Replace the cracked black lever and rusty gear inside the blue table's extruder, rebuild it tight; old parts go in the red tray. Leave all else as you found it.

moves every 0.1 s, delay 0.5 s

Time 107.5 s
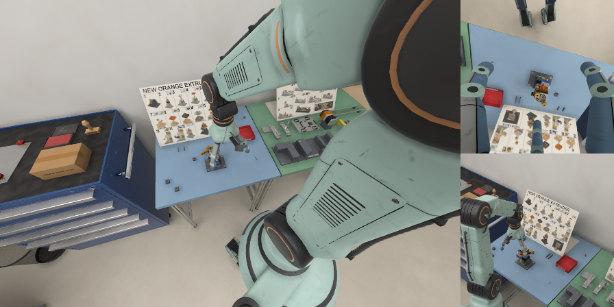C554 R493613331500600500400500501142t500421647i568539647m432539647e534504268

R496506507500545501500t500505500i490494500m510494500
R496506507500545501500t500506500i490494500m510494500
R496506507500545501500t500507500i490494500m510494500
R496506506500544500500t500508500i490494500m510494500
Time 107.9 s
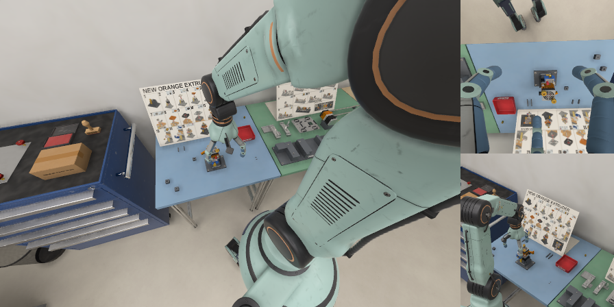C554 R492616333500600500413500549114t500434647i556532647m444532647e532504271

R496506506500544500500t500509500i490494500m510494500
R496506507500545501500t500509500i490494500m510494500
R496506507500544501500t500509500i489494500m511494500
R496506507500544500500t500510500i489494500m511494500
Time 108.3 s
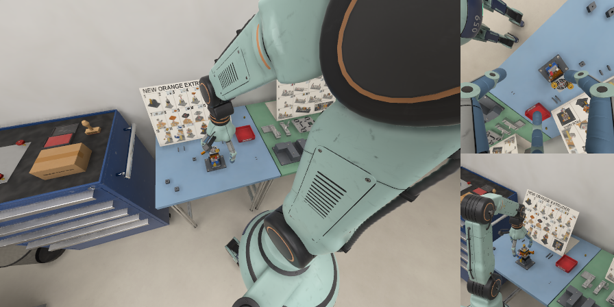C554 R490618336500600500456500590094t500440647i546526647m454526647e529505276

R496506507501545500500t500512500i489494500m511494500
R496506507501544500500t500512500i489494500m511494500
R496506506500544501500t500512500i489494500m511494500
R496506506500545501500t500512500i495497500m505497500
